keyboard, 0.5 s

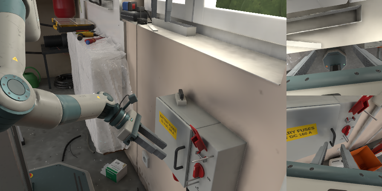R 69 521 651, 78 62 -10, -12 -1 -99, 45. L 81 146 1144, 0 100 0, 39 0 -92, 128. Camera 1369, 0 43 90, 100 -1 0

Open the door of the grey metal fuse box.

R> d34 f31 s5 e1 x17
